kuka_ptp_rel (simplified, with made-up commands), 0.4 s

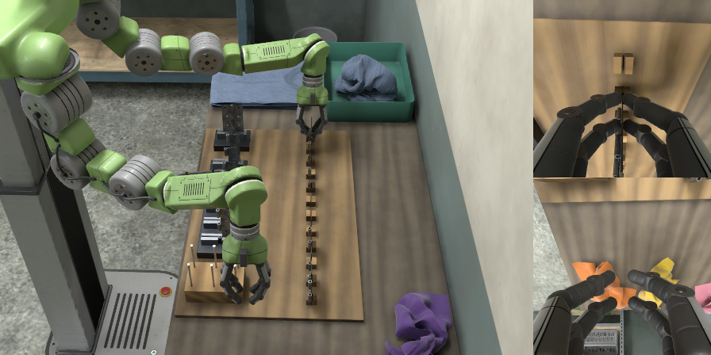R joints 28 8 74 37 43 -144 23, 508 -489 218, 0 -26 -97, 100 1 0, 13, tips 18 -15 146, 18 14 147, -18 15 147, -18 -14 147. L joints 10 36 34 23 155 118 -49, 651 235 82, 0 -26 -97, 100 0 0, 0, tips 19 8 147, 18 -8 147, -18 -8 147, -18 9 147. Torso joints 755. Base. Camera 611 -1375 1369, -4 73 -68, 100 5 -2

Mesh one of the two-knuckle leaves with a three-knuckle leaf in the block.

L: PTP_REL {A1 0.03, A2 -0.21, A3 1.23, A4 -0.10, A5 -0.73, A6 1.34, A7 -0.54}
L: GRIP(0.6)
L: SET_thumb({thumb_x 0.0, thumb_y -1.3, thumb_z -1.5})
L: SET_index({index_x 0.0, index_y 2.8, index_z -2.5})
L: SET_middle({middle_x 0.0, middle_y 2.5, middle_z -2.3})
L: SET_ring({ring_x 0.0, ring_y -2.4, ring_z -2.4})
